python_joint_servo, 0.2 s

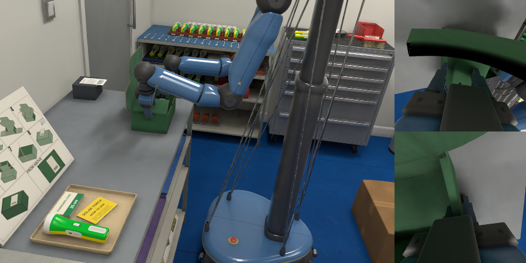R joints -26 13 84 -7 -85 19, 524 -33 19, 24 -3 -97, 11 -99 6, 16. L joints 11 10 98 31 -108 6, 498 186 104, 6 -49 -87, 10 -87 49, 55. Torso joints 737. Base. Camera 59 1460 744, 16 -86 -48, -97 -22 7
right.servo_j([-0.450, 0.224, 1.460, -0.130, -1.484, 0.330])
right.gripper.move(0.016)
left.servo_j([0.192, 0.180, 1.717, 0.542, -1.891, 0.099])
left.gripper.move(0.055)
torso.move(0.737)
base.move(0.000, 0.000, 0.000)

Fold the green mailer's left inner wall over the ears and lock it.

right.servo_j([-0.454, 0.223, 1.434, -0.144, -1.455, 0.335])
right.gripper.move(0.012)
left.servo_j([0.113, 0.182, 1.707, 0.400, -1.866, 0.124])
left.gripper.move(0.056)
